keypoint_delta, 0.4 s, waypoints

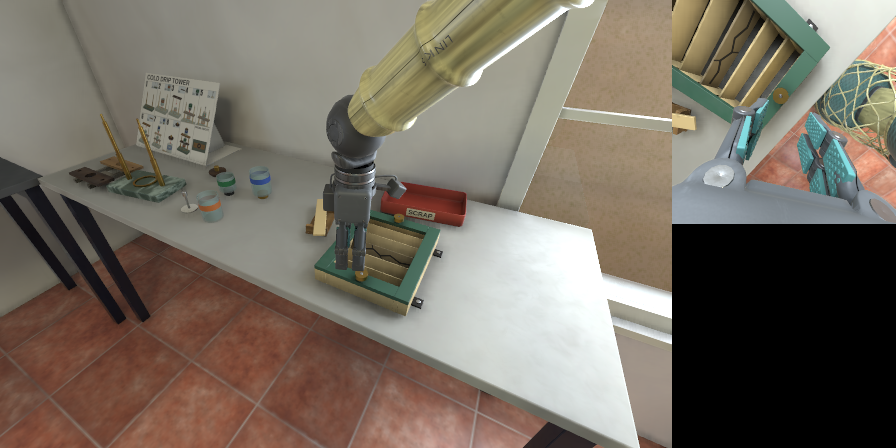R 28 372 425, -1 100 0, -11 0 -99, 50. Base. Camera 498, 0 59 81, 100 0 0

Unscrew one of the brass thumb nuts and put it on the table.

R523513507534499488467499514 B500500500
